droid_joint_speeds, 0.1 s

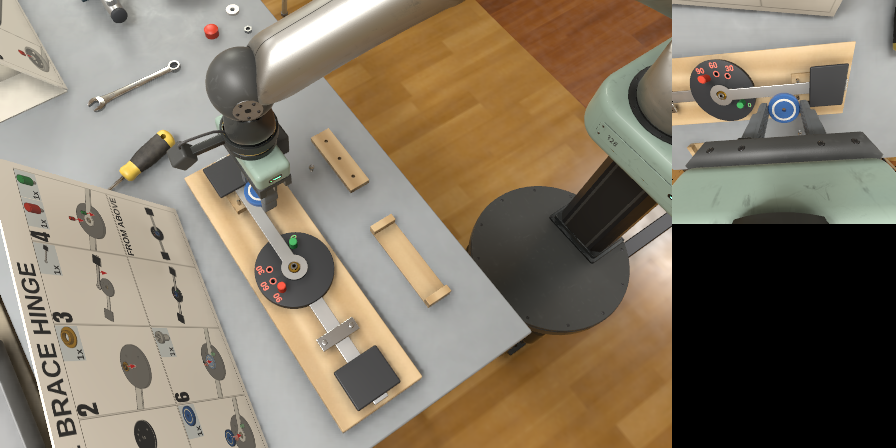R joints 21 52 1 67 -1 59 -20, 663 -234 91, 4 -1 -100, 0 -100 1, 45. Torso joints 518. Camera 790 146 791, -24 -35 -90, -83 56 1

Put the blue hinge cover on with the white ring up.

[-0.29, -0.11, 0.05, 0.27, -0.07, -0.18, 0.06, 0.68, 0.000]
